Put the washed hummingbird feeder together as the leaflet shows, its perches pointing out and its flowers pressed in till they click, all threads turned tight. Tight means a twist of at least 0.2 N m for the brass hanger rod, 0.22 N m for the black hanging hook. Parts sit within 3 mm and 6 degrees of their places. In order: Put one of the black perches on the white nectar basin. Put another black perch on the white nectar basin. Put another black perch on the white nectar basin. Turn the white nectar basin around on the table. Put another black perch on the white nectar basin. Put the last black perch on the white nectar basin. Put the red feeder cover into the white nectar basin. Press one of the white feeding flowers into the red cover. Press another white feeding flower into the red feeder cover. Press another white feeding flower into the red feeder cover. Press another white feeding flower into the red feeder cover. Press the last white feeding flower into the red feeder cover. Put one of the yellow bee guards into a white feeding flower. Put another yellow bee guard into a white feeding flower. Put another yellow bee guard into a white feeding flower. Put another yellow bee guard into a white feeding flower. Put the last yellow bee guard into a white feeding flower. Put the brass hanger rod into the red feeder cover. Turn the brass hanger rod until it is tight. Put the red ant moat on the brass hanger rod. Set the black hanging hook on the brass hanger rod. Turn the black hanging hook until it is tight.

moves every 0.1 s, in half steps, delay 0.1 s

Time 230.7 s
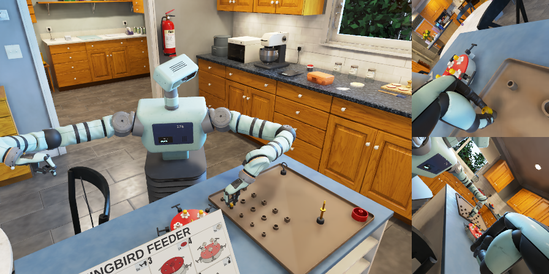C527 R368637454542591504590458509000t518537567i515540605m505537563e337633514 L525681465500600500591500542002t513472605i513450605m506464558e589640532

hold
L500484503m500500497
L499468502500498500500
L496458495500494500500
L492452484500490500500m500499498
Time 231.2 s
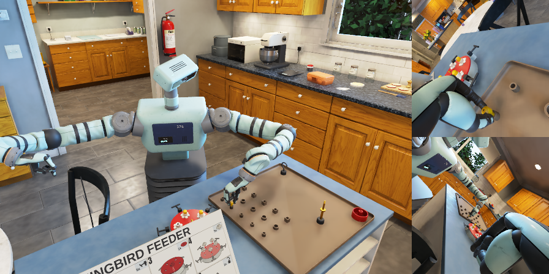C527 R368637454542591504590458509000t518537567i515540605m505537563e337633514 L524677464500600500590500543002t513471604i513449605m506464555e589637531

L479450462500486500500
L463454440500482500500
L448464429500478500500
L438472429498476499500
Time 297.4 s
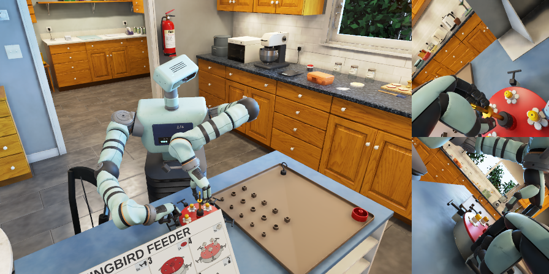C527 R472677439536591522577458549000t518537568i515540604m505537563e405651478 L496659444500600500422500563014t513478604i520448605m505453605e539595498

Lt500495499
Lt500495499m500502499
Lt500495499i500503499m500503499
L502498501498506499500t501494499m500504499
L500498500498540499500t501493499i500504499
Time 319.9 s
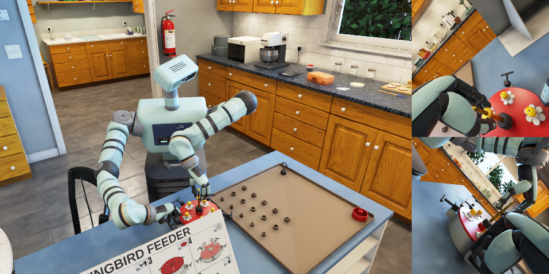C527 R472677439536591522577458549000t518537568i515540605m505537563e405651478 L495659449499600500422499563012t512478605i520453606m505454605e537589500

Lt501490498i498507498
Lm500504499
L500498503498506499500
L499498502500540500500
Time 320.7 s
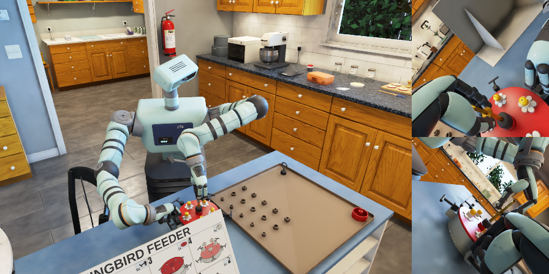C527 R472677439536591522577458549000t518537568i515540605m505537563e405651478 L494660449500600501468499595010t513477605i521454606m505455605e555598503

L499498502499594502500e573550527
Ri499500500 L499498504500594500500
L498498503500596500500
L499496502499596502500
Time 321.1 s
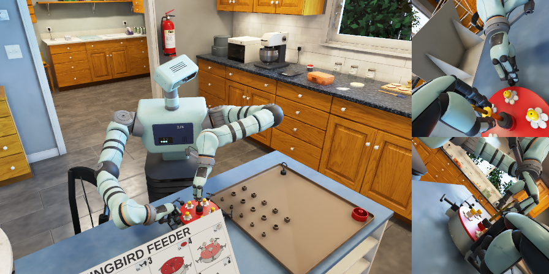C527 R472677439536591522577458549000t518537568i514540605m505537563e405651478 L494660449501600501539498592010t513477605i521453607m505455605e568608508

L499498502500594503500
L497498500500594503500
L497498500500594500500
L497498500500594500500
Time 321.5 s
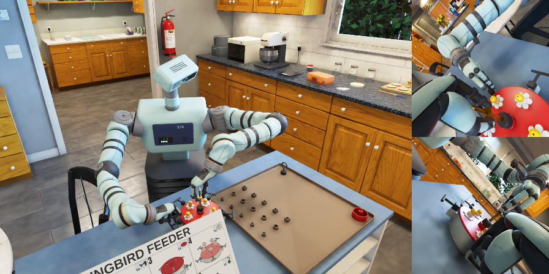C527 R472677439536591522577458549000t518537568i514540605m505537563e405651478 L494660449501600501590499544010t513477605i521454607m505455605e568618505

L496498502502596501500
L495498504502596501500
L495498504502588501500
L495496504500556500500
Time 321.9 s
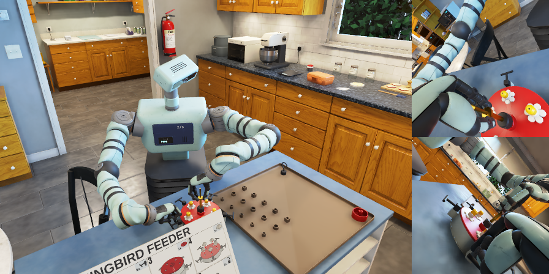C527 R472677439536591522577458549000t518537568i514540605m505537563e405651478 L494660449500600500594500467010t513477605i521454607m505455605e557625497

hold
hold
hold
hold
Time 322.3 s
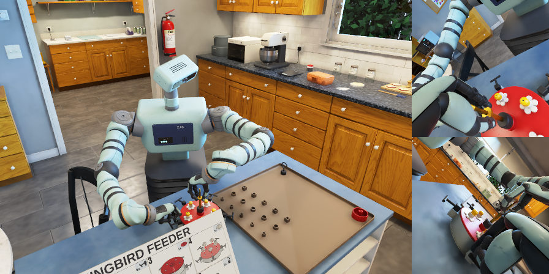C527 R472677439536591522577458549000t518537568i514540605m505537563e404651478 L494660449501600500591500459010t513477605i521454606m505455605e555625495

Lt499494498i499504498m500501499
Lt499500500i500501500m500501500
Lt500501500i500499500m500499500
Lt500501500i500498500m500498500
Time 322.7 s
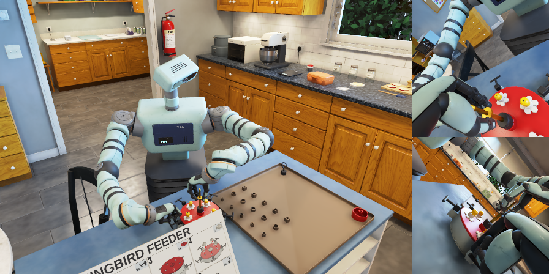C527 R472677439536591522577458549000t518537568i514540605m505537563e404651478 L493660449501600500591499459013t512479605i521453607m505455605e555625495

L500498503t500501500i500497500m500497500
Lt500502500i500497500m500497500
Lt500507499i499489499m500488500
Lt500511500i499485499m500484500
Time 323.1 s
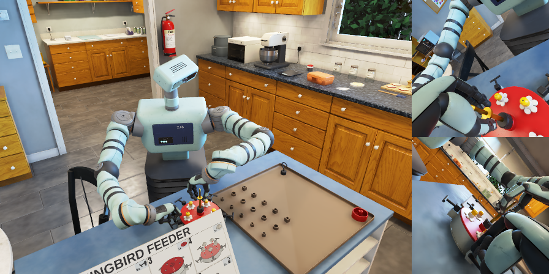C527 R472677439536591522577458549000t518537568i514540605m505537563e405651478 L494660449501600500591499459020t512482605i521448606m506449605e555625495

Lt500515500i499482499m500481500
Lt500516500i500481499m500481500
Lt500517500i500482500m500482500
Lt501510500i500488500
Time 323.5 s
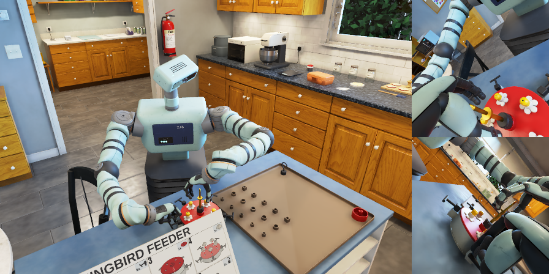C527 R472677439536591522577458549000t518537568i514540605m505537563e405651478 L494660449501600500591499459063t512501605i520425606m506426605e555625495

Lt501503500
Lt500498500
Lt500497500
hold
L499496502
L499494502
L498488503
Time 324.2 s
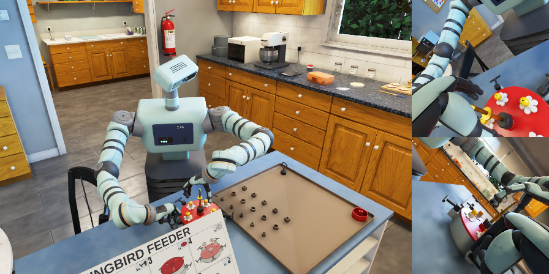C527 R472677439536591522577458549000t518537568i514540605m505537563e405651478 L494660449501600500591499459070t513502605i520419606m506419605e555625495

L499476504
L500466503e489498494
L500462503
L498462503
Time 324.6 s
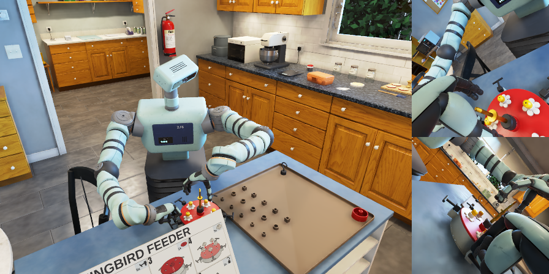C527 R472677439536591522577458549000t518537568i514540605m505537563e405651478 L494654449501600500591499459070t513502605i520419606m506419605e554623495

L499462502
L505462504500496500500e494492498
L518460503500488500500
L535464503500478500500
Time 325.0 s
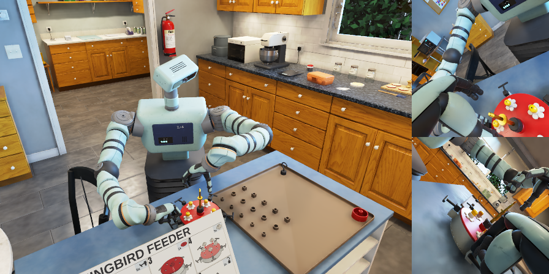C527 R472677439536591522577458549000t518537568i514540605m505537563e405651478 L494646449501600500592499462070t513502605i520419606m506419605e555620496

L556472505500468500500
L569480504500464500500
L572486504500462500500
L572492504500462500500
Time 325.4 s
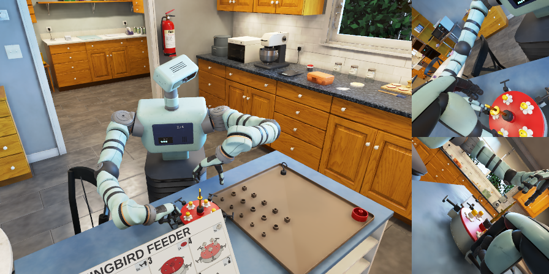C527 R472677439536591522577458549000t518537568i514540605m505537563e405651478 L507641449501600500599499485070t513502605i520419606m506419605e567618504

L572494504500464500500
L570494503500464500500
L570494503500464500500
L572496504500464500500
